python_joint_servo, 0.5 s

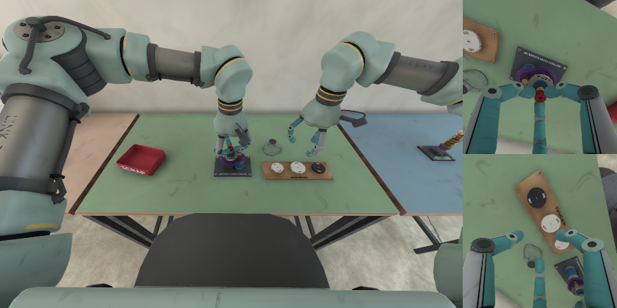R joints 108 47 -95 110 -114 114 84, 458 -235 110, 0 0 -100, -50 86 0, 61, tips 0 -39 146, 33 19 147, -33 19 147. L joints 111 14 -103 101 -100 95 -164, 446 4 91, 0 0 -100, -79 62 0, 16, tips 0 16 133, 14 -8 133, -14 -8 133. Torso joints 262. Base. Head 0 48. Camera 104 -1 455, 66 1 -75, 1 -100 0
right.servo_j([1.878, 0.825, -1.663, 1.912, -1.993, 1.995, 1.467])
right.gripper.move(0.061)
right.move_thumb(0.000, -0.039, 0.146)
right.move_index(0.033, 0.019, 0.147)
right.move_middle(-0.033, 0.019, 0.147)
left.servo_j([1.937, 0.242, -1.789, 1.761, -1.741, 1.655, -2.858])
left.gripper.move(0.016)
left.move_thumb(0.000, 0.016, 0.133)
left.move_index(0.014, -0.008, 0.133)
left.move_middle(-0.014, -0.008, 0.133)
torso.move(0.262)
base.move(0.000, 0.000, 0.000)
head.move(0.008, 0.840)

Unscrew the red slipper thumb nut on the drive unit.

right.servo_j([1.880, 0.825, -1.663, 1.912, -1.992, 1.996, 1.466])
right.move_thumb(0.000, -0.040, 0.147)
right.move_middle(-0.034, 0.019, 0.147)
left.servo_j([1.905, 0.249, -1.742, 1.761, -1.795, 1.716, -2.035])
left.gripper.move(0.001)
left.move_thumb(0.000, 0.011, 0.130)
left.move_index(0.006, -0.004, 0.128)
left.move_middle(-0.005, -0.003, 0.128)
torso.move(0.261)
